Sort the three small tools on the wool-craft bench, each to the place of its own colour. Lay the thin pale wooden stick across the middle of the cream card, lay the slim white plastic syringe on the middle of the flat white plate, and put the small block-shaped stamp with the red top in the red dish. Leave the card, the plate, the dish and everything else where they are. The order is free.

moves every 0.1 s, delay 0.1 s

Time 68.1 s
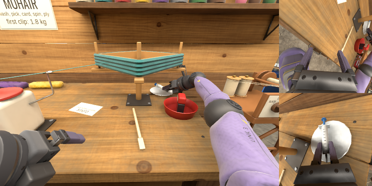C524 R534560394445551566584534543018e552542307 L461551287512574566568446548068e422549227 E454524

hold
hold
hold
R499500496
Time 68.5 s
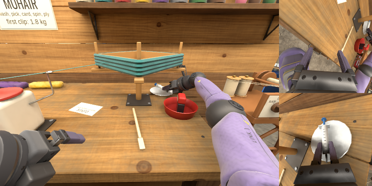C524 R534560394445551566584534543018e553542306 L461551287512574566569446548068e422549227 E454524

hold
hold
R500499497
hold
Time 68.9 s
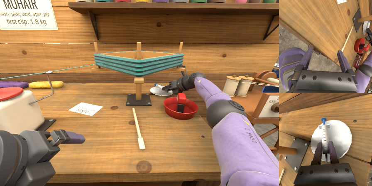C524 R534560394445551566584534543018e553542306 L461551287512574566568446548068e422549227 E454524

R499499496
hold
hold
R499499496500500500512
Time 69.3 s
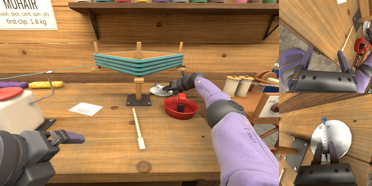C524 R534560394445551566584534543018e553542306 L461551287512574566568446549068e422549227 E454524

hold
hold
hold
hold
R501497495
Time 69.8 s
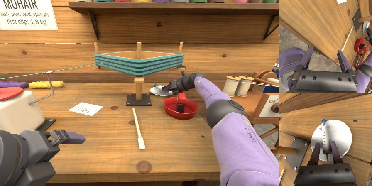C524 R534560394445551566584534543030e553542306 L461551287512574566568446548068e422549227 E454524

R502496494
R504494492
R505493490
R506492488
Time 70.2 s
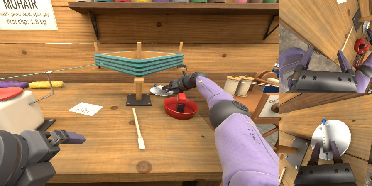C524 R535559393445551566584534543030e555542305 L461551287512574566569446548068e422549227 E454524

R507492487
R508492487
R507492488
R505493490
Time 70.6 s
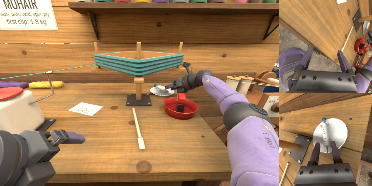C524 R538556389445551566584534543030e562542301 L461551287512574566569446548068e422549227 E454524

R504495493
hold
hold
hold
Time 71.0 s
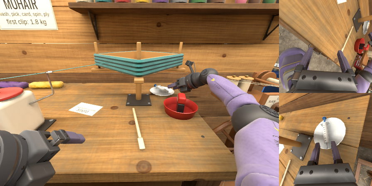C524 R540554386445551566584534543030e565541299 L461551288512574566568446549068e422549227 E454524

hold
hold
R500499498
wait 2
R502489486504495500504
R504479474507490499500
R503474464509487498500
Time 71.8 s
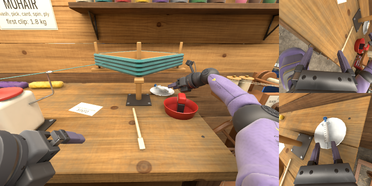C524 R540553384443550566582533546030e567541297 L461551287512574566568446549068e422549227 E454524

R499474460510485499500
R495478459511485499500e519502478
R490482460511484499500e515505479
R487487462511484499500e511507484
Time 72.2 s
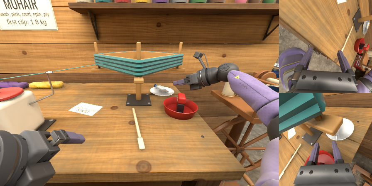C524 R540543369432542560572523566034e577540287 L461551288512574566569446548068e421549227 E454524

R485491464511484499500
R483494465511484499500
R481496467511484499500
R480499470511484499500
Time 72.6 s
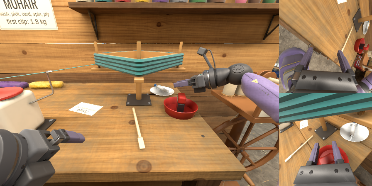C524 R534538354420534549555509583034e582543279 L461551288512574566568446549068e422549227 E454524

R479501473511484499500
R478503474511484499500
R478505476510484499500
R478506479510484498500
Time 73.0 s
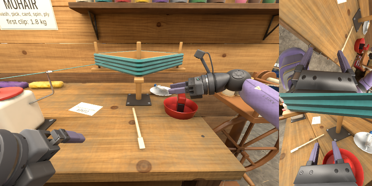C524 R526539343412530536537495593034e583546276 L461551288512574566568446549068e422549227 E454524

R478507481511484498500
R479508483511485499500
R480508484510485499500
R481507485509486498500
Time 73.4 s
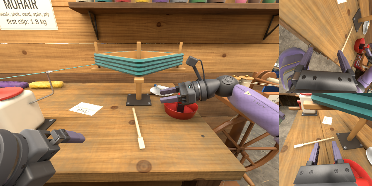C524 R515543334405527517511477597034e582548278 L461551288512574566568446549068e422549227 E454524

R482507487509486498500
R482507487510486498500
R483508487510487498500
R484508486510487497500
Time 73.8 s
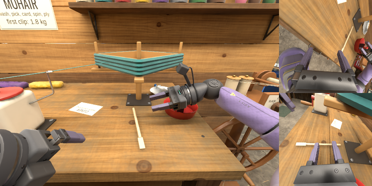C524 R506546329404529501490463592034e580548282 L461551288512574566568446549068e422549227 E454524

R484507486510486497500
R485506485511486496500
R486506484511487496500
R487505483511487495500
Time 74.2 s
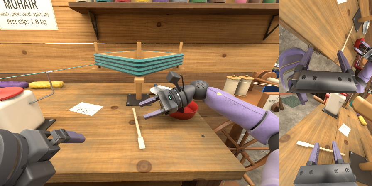C524 R499550323407534486469450581034e577547286 L461551288512574566568446549068e422549227 E454524

R488504483512487494500
R490504482513488494500
R491503482513489494500
R492501482513489493500
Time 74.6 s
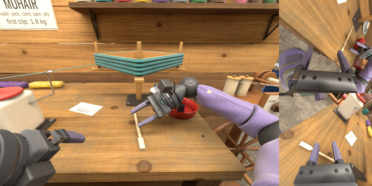C524 R494552316414546476450440563034e574545290 L461551288512574566568446549068e422549227 E454524

R493500482513490492500
R494500483513491491500
R494499484513492491500
R495497485514492490500
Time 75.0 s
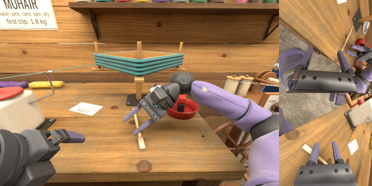C524 R491553310423559474436437544034e571543294 L461551288512574566568446549068e422549227 E454524

R495496487514493490500
R496495489514494490500
R497494491514495490500
R498493494514495490500e483487511
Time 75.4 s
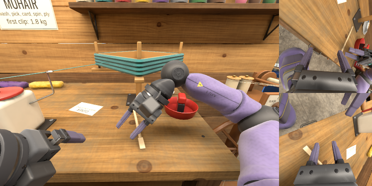C524 R488552304438576481422441520034e566540298 L461551288512574566568446549068e422549228 E454524

R499493495514495489500e482485510
R501494496514496489500e484485508
R502494498514497489500
R504494499514497489500
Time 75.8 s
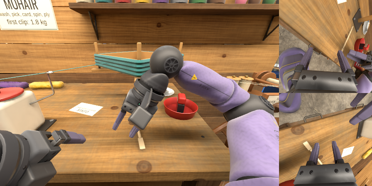C524 R488550302453588496412453503034e560535302 L461551288512574566568446549068e422549227 E454524

R506495499514497489500
R508496501515498489500
R509497503515498489500
R511499505514498489500
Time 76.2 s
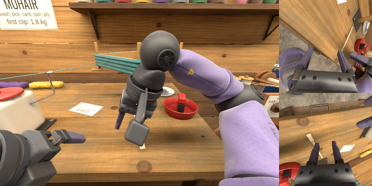C524 R491548303468594514405469491034e554529304 L462551288512574566568446549068e422549228 E454524

R513502506514498488500
R513506508512499489500
R512509510510500490500
R510513511508500491500
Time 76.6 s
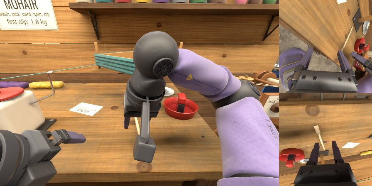C524 R496549306484593533402489484034e552528305 L462551288512574566568446548068e422549228 E454524

R508515511506500493500
R504509506504500497500
hold
R500499498
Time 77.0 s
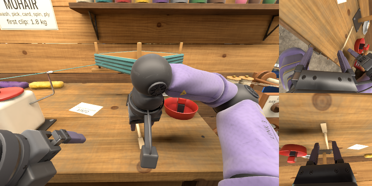C524 R499554311493591541401500483034e553530305 L462551288512574566568446549068e422549228 E454524

hold
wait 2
R500500499
hold
R500499499
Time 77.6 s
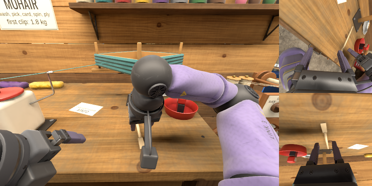C524 R499555311493590542401500483034e553530305 L462551288512574566568446549068e422549228 E454524

hold
hold
R500506501
R500514505
R500517507
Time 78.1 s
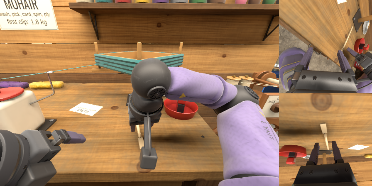C524 R499557312493590542401500483034e554531305 L462551288512574566568446548068e422549228 E454524

R499517507
R499515505
R499511503
R499507502
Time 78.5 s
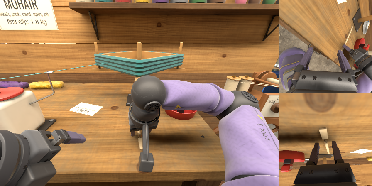C524 R499564316493590542401500483034e555535305 L462551288512574566568446548068e422549227 E454524

R500503501
R500500499
hold
R500499498500500500466
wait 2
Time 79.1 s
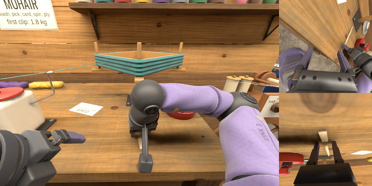C524 R498566316493590542401500483034e556536305 L462551288512574566568446548068e422549228 E454524

hold
hold
hold
hold
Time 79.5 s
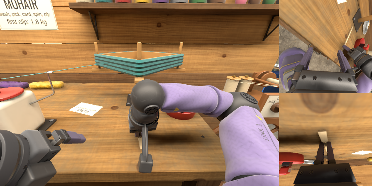C524 R498566316493590542401500483008e556536305 L462551288512574566568446548068e422549228 E454524

R500500499
hold
hold
R499491498
R497481497
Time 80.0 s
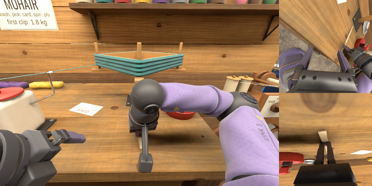C524 R498566317493590542401500483008e556536305 L461551288512574566568446548068e422549228 E454524

R486475501500499499500e481482505
R473474507
R465477513500498499500
R461480516500498499500
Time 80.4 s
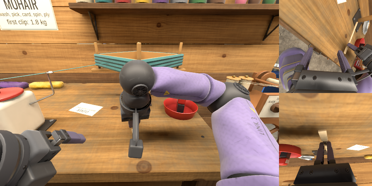C524 R492556318493591541402501482007e548529307 L461551288512574566568446549068e422549227 E454524

R460483517500498499500
R460486518500498499500
R461491518501498500500
R462496517501498500500
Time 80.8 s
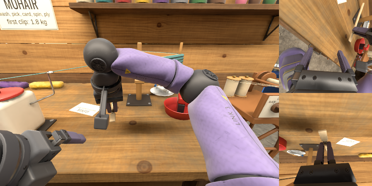C524 R475549326495592539402503480008e531523308 L462551288512574566568446549068e422549227 E454524

R463500517501497501500
R465503517502498501500
R467508517502498501500
R469513518502498501500
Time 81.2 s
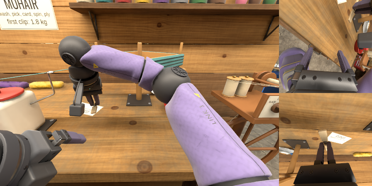C524 R458548334493592540403503477007e515521306 L462551288511574566568446549068e422549228 E454524

R472517518501498502500
R476520516501498502500
R484523511502498502500
R492524506
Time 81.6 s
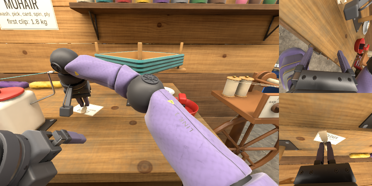C524 R447554341491591540403502474007e501525302 L462551288512574566568446549068e423549228 E454524

R497520502500499501500
R500514499
R502508498
R502504498
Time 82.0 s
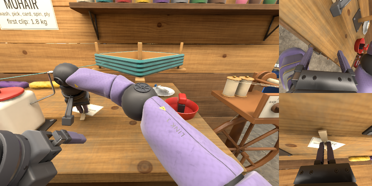C524 R443563345489591541404500473007e500530303 L462551288512574566568446549068e423549227 E454524

hold
hold
R502501498500500500516
hold
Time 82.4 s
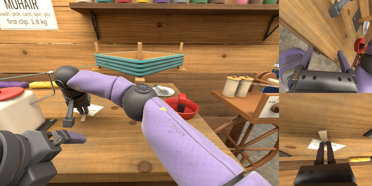C524 R443565345489591541404500473008e500530303 L462551288512574566568446548068e423549228 E454524

hold
hold
R502493495
R502482490
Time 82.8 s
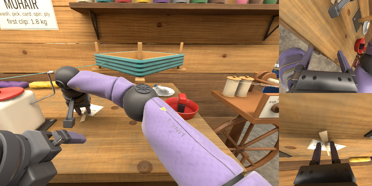C524 R443566345489591541404500473024e500530303 L462551288512574566568446549068e423549227 E454524

R505472485500500500540
R509466480500500500540
R513466478500500500540
R515471478500500500527
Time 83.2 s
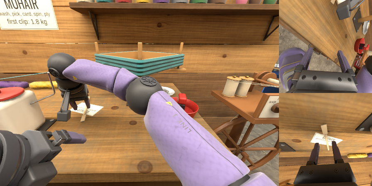C524 R445555339488590541404500473041e503525303 L462551288512574566568446548068e423549228 E454524

R513481483
R507492491
hold
hold
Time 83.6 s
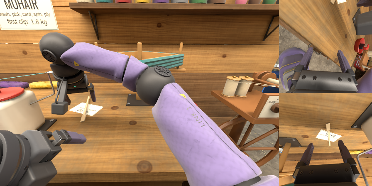C524 R449546333488590541404500472068e508521303 L462551288512574566569446548068e422549228 E454524

hold
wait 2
R501499497
hold
hold
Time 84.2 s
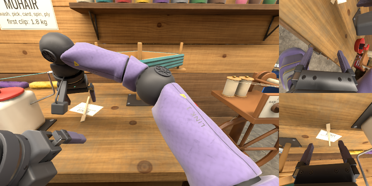C524 R449546333488591541404500472068e508521303 L462551288512574566568446548068e423549228 E454524

hold
hold
hold
hold
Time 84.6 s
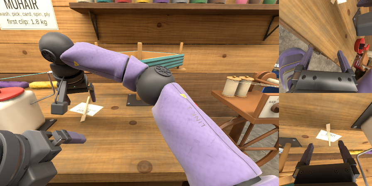C524 R449546333488591541404500473068e508520303 L462551288512574566568446548068e423549228 E454524

hold
hold
hold
hold
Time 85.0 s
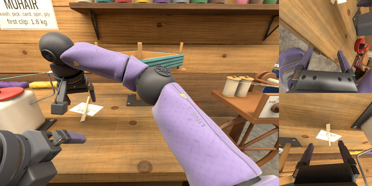C524 R449546333488591541404500473068e508520303 L462551288512574566568446548068e423549228 E454524

done
